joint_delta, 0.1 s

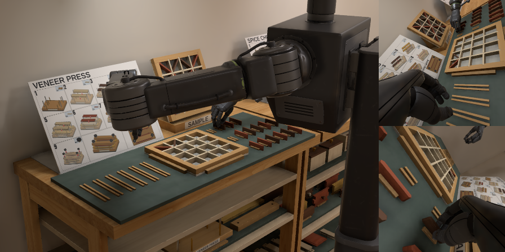R joints 32 60 -45 65 118 -56 -104, 520 -403 34, 29 3 -96, 26 96 11, 2, tips 12 32 105, 17 46 104, 4 46 104, -8 33 56, -18 33 51. L joints 77 48 -89 103 84 -47 -7, 519 108 164, 0 0 -100, -49 87 0, 13, tips 13 -27 105, 20 -52 106, 5 -52 105, -8 -34 56, -18 -33 50. Torso joints 830. Base. Camera -320 1216 705, 48 -80 -35, -86 -51 0

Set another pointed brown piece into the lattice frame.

R518514490526497484509498t500509497i500496499m500496498r500500500l500500500 L499500500500499501500501t500500500i500500500m500500500r500500500l500500500 B500500500
